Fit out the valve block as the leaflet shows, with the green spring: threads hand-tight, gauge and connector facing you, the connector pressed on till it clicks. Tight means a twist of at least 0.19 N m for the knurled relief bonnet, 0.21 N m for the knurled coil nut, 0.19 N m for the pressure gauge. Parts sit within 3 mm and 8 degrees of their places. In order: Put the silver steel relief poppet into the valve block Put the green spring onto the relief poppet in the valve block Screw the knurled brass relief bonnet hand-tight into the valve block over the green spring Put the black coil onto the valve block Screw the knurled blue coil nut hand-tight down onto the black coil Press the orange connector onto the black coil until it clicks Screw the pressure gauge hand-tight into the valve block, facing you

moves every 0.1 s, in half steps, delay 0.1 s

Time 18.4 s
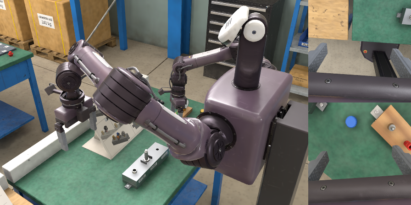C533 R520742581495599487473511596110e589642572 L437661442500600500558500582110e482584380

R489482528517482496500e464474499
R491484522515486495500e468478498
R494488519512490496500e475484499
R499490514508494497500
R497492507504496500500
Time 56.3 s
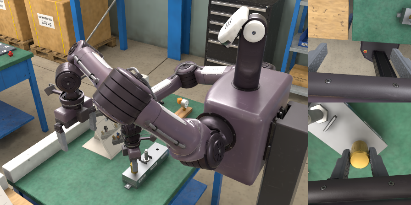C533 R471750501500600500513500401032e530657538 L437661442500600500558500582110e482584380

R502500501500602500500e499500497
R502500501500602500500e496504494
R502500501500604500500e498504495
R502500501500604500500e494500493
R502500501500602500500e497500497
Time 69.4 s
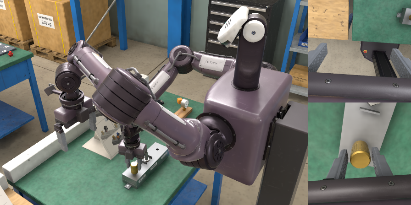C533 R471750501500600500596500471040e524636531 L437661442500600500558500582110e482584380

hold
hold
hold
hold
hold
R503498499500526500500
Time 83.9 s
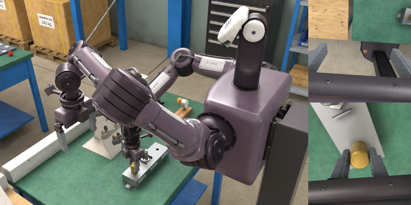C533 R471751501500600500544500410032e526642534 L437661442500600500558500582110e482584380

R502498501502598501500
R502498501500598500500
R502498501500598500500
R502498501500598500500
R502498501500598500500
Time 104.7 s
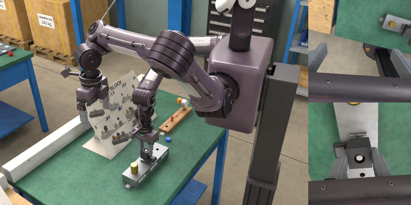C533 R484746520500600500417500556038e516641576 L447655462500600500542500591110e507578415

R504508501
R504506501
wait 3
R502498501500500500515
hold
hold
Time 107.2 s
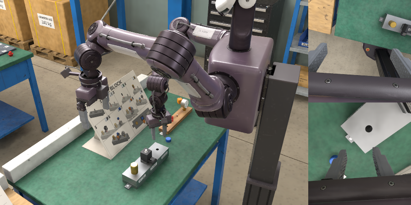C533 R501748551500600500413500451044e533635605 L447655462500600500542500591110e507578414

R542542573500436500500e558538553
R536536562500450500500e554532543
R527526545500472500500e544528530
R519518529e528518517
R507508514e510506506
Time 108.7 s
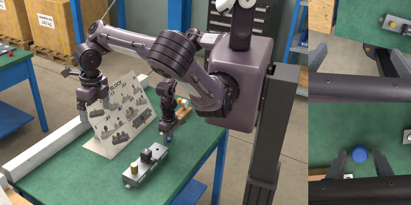C533 R511768569500600500442500418044e545649614 L447655462500600500542500591110e507578414

hold
R503498499500500500474
hold
R502500501
hold
hold
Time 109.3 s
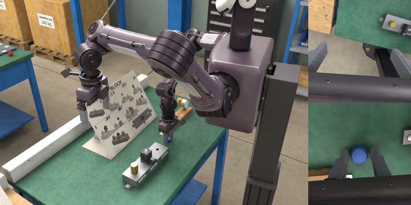C533 R511768569500600500442500418028e545649614 L448655462500600500542500591110e507578414

hold
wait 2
R503472499
R498446495501492503500
R485436473499460502500
R474438447500426500500
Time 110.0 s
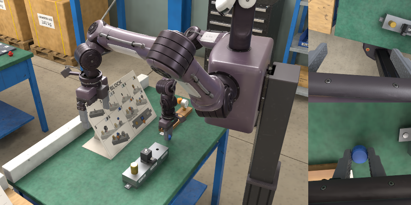C533 R510761568499600500448500415027e544643614 L448655462500600500542500591110e507578414

R465444432501408498500e434454450
R460450426501402498500e430454438
R459454424500400500500e436460434
R462456422500402500500e445458433
R461454424499402502500
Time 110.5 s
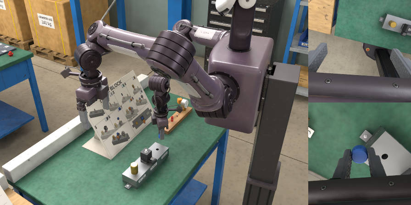C533 R499746548500600500536500407027e527631598 L447655462500600500542500591110e507578414

R461456424497402501500
R461456424498402499500
R461458424500402500500
R463472430500416500500
R469490438500434500500
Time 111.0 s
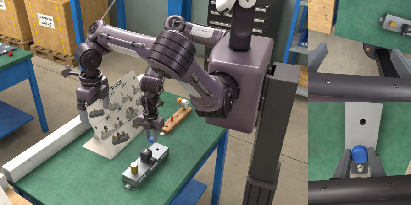C533 R488735527500600500596500474027e517621577 L447655462500600500542500591110e507578414

R482510463499462502500
R494522487
R502516501
R503504503498500499500
hold
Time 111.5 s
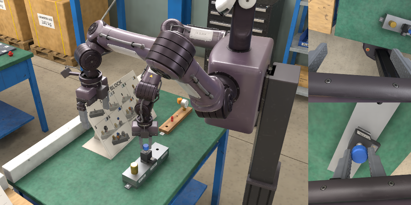C533 R484738520500600500600500497027e515623571 L447655462500600500542500591110e507578415

hold
hold
hold
R504502501502500501500
R503508503
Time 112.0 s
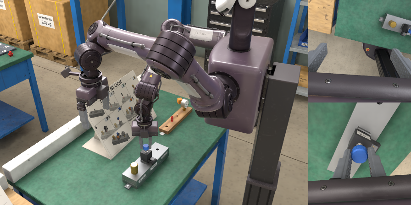C533 R484738520500600500600500497027e515623571 L447655462500600500542500591110e507578414

R504510501
R502508501
R502508501
R504508501
R504506501
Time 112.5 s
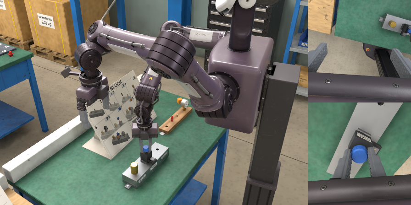C533 R484740520500600500600500497027e515625570 L447655462500600500542500591110e507578414

hold
hold
hold
R502502501499544502500
R502502501499586502500
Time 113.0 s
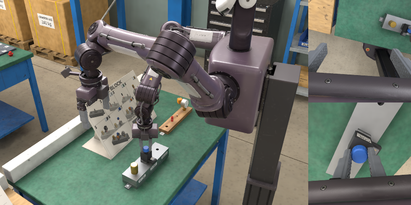C533 R484741520500600500599500484027e515626571 L448655462500600500542500591110e507578414

R502500501500600500500
R502500501500602500500
R502500501499604502500e502532516
R502500501499604502500
R502500501500602500500
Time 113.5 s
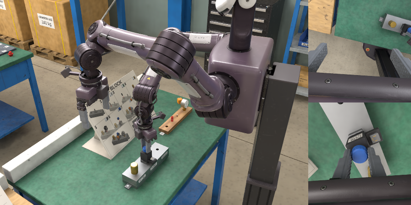C533 R484741520500600500542500409027e516635576 L448655462500600500542500591110e507578414

R502500501500602500500
R502500501499600502500
R502500501500600500500
R502500501500602500500
R502500501500602500500e501512498
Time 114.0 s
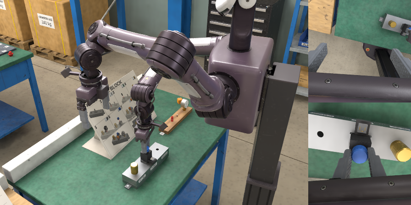C533 R484741520500600500448500415027e518645579 L448655462500600500542500591110e507578414

R502500501500602500500e498500495
R502500501502602501500e501504498
R502500501500600500500e498504495
R502500501500600500500e498496495
R502498501500602500500e499500497
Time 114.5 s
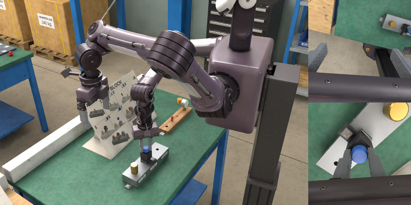C533 R484741520500600500400500495027e518645579 L448655462500600500542500591110e507578414

R502498501500602500500e499500497
R502498501500600500500e501508498
R502498501500600500500e498500495
R504498501500602500500e498500495
R504498501500602500500e499500497
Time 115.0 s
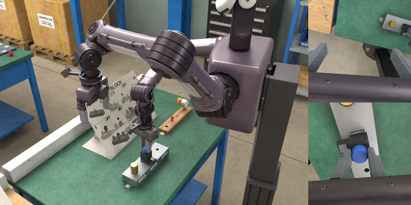C533 R484741520500600500440500580027e518645579 L448655462500600500542500591110e507578414

R504498501500602500500
R504498501500594500500e504520501
R502498501500556500500
R502498501500518500500
hold
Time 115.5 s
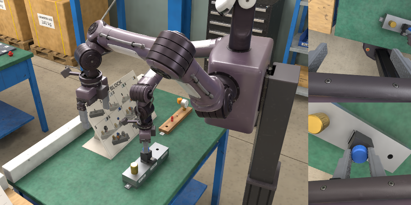C533 R484741520500600500500500600027e519648580 L448655462500600500542500591110e507578414

hold
R504498501500500500514
R504498501500500500508
hold
hold
hold
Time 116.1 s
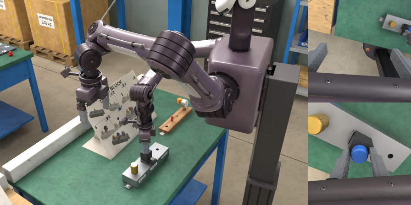C533 R484741520500600500501500600035e519648580 L447655462500600500542500591110e507578414

hold
R503498499500492500500
R503498499500454500500
R502500501500414500500e494476493
R502500501498396499500
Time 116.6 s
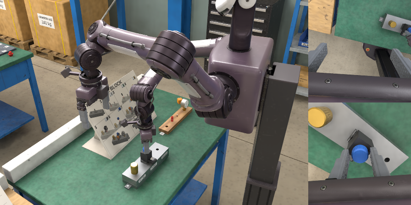C533 R484741520500600501476500597035e518647579 L447655462500600500542500591110e507578414

R502498501498392499500e493468491
R504498501500392500500
R504498501499394502500e494464489
R502498501499394502500
R502498501500392500500
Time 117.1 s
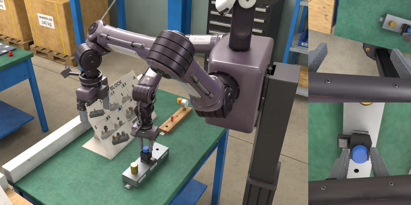C533 R484741520500600500404500530035e516638577 L448655462500600500542500591110e507578414

R502498501500392500500e494462478
R502498501500394500500
R504498501500394500500
R504498501500392500500
R504498501500392500500e499478487
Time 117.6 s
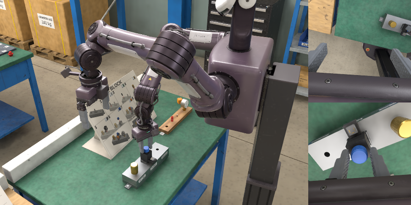C533 R484741520500600500434500425035e515626571 L447655462500600500542500591110e507578414

R502498501500394500500e500492496
R502500501498394499500e500498500
R504500501498392499500e500500500
R504498501500392500500e499502497
R502498501499394502500e499506497
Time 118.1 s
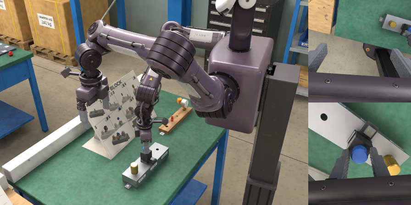C533 R484741520500600500521500402035e515625570 L447655462500600500542500591110e507578415

R502500501499394502500e500502500
R504500501500392500500e500498496
R504498501500392500500e499504497
R502498501500392500500e499506502
R502498501500394500500e499502497
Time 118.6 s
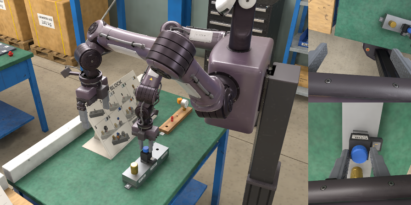C533 R484741520500600500598500478035e515625570 L448655462500600500542500591110e507578414

R504498501500392500500e500496496
R504498501500392500500e500502500
R502498501500400500500
R502498501500440500500
R502498501500480500500
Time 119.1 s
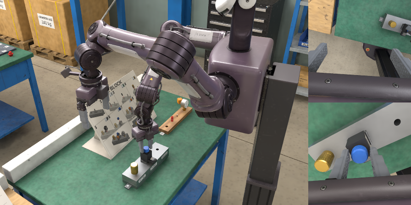C533 R484741520500600500579500562035e515623568 L447655462500600500542500591110e507578415

R504500501
R504500501500500500486
hold
hold
hold
hold
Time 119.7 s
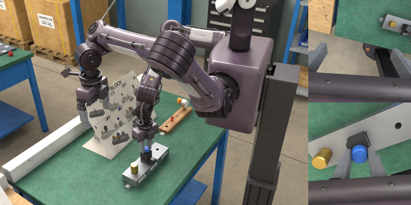C533 R484741520500600500578500563027e515623568 L447655462500600500542500591110e507578415

hold
R502498501500508500500
R502498501500546500500
R502498501500588500500
R502498501500604500500
R502498501500606500500
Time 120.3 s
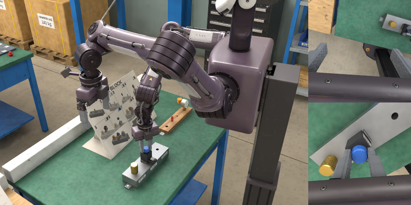C533 R484741520500600500598500522027e515628572 L447655462500600500542500591110e507578415

R502498501500608500500
R502498501500608500500
R502498501500608500500
R502498501500608500500
R504498501500606500500
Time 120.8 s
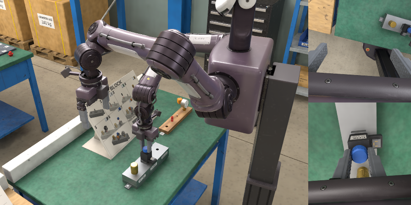C533 R484741520500600500568500427027e517639577 L448655462500600500542500591110e507578414

R504498501499606502500
R504498501500608500500
R504498501500608500500e503520499
R504498501500608500500e500508496
R502498501500606500500e498498495
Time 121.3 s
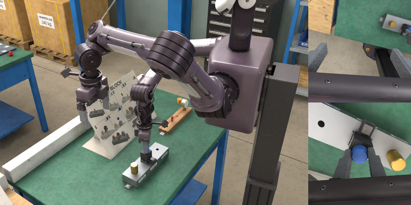C533 R484741520500600500472500404027e518646579 L447655462500600500542500591110e507578414

R502498501500606500500e499502497
R502498501500608500500e498500495
R502498501500608500500e498500495
R502498501500608500500e498500495
R502498501500608500500e496494494
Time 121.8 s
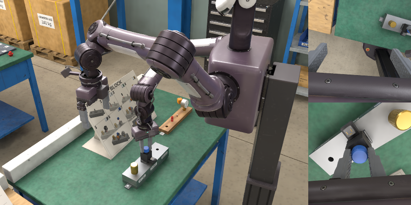C533 R484741520500600500403500475027e518645579 L448655462500600500542500591110e507578414

R502498501500606500500e498500495
R502498501500606500500e498500495
R502498501500608500500e498502495
R502498501500608500500e498502495
R502498501500608500500e501506498
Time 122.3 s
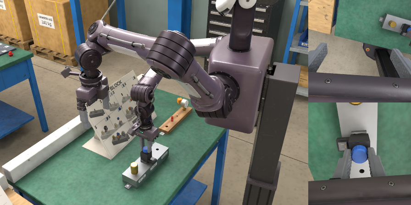C533 R484741520500600500422500563027e518645579 L448655462500600500542500591110e507578414

R502498501500608500500e499500497
R502498501500600500500
R502498501500560500500
R502498501500520500500
hold
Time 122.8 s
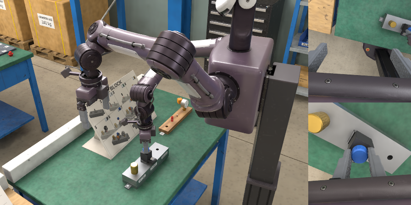C533 R484741520500600500501500600027e518647580 L448655462500600500542500591110e507578415

hold
R502498501500500500515
R502498501500500500508
hold
hold
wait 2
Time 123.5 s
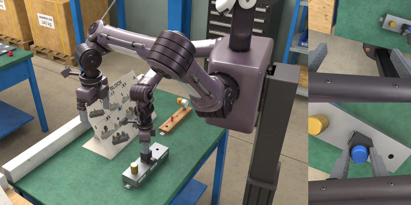C533 R484741520500600500502500600035e518647580 L447655462500600500542500591110e507578415

R504498500500474500500
R504498500500430500500e493476491
R504498501500402500500
R503498503500394500500
R504500501500392500500e493464486
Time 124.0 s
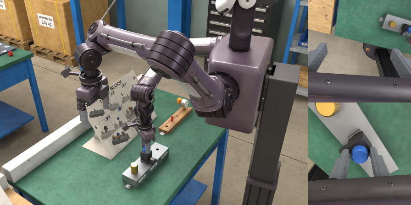C533 R484741520501600500440500580035e517642578 L448655462500600500542500591110e507578414

R504500501499392502500
R502498501499394502500
R504498500500394500500
R504498501500392500500e494464476
R501498503500392500500
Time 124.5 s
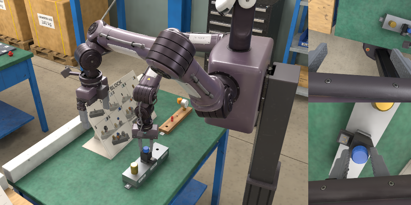C533 R484741520500600500401500488035e515632574 L448655462500600500542500591110e507578414

R502498501500394500500
R504498501500394500500
R504498501500392500500e498482484
R502498501500392500500e499500497
R502500501498394499500e500506504
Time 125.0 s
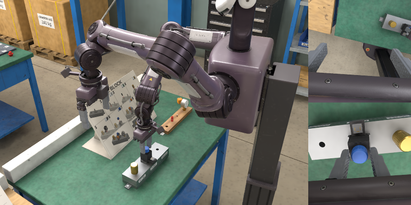C533 R484741520500600501460501408035e515626570 L448655462500600500542500591110e507578414

R504500501498394499500e500502500
R504498501499392502500e500498500
R502498501499392502500e499502497
R502498501500392500500e499504497
R502498501500394500500e500502500
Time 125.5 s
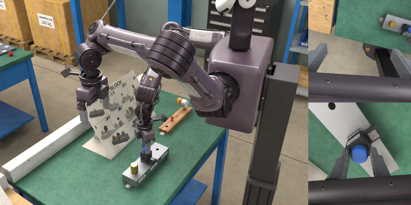C533 R484741520500600500550500413035e515625570 L448655462500600500542500591110e507578414

R504498501500394500500e500500500
R504498501500392500500e499502497
R502498501500392500500e499504497
R502500501500394500500e499504497
R504498501500392500500e500496496
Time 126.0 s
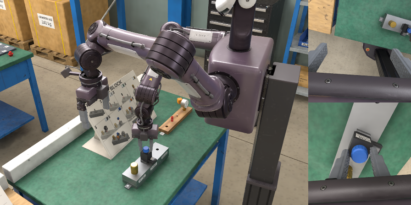C533 R484741520500600500600500509035e515626570 L448655462500600500542500591110e507578414

R504498501500392500500e500496496
R502500501500418500500
R502500501500462500500
hold
hold
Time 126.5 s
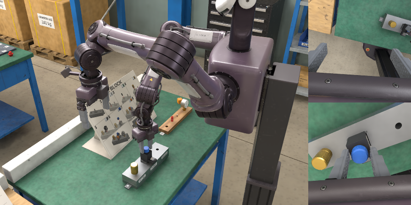C533 R484741520500600500578500563035e515624569 L447655462500600500542500591110e507578414

R504498501500500500486
hold
hold
hold
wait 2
R502498501500526500500
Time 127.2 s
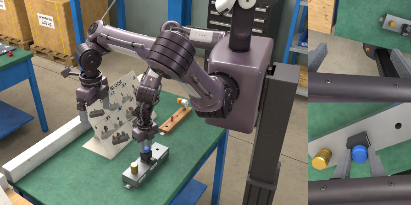C533 R484741520500600500578500563027e515624569 L447655462500600500542500591110e507578414

R502498501500570500500
R502498501499598502500
R502498501499606502500
R502498501500608500500
R502498501500608500500
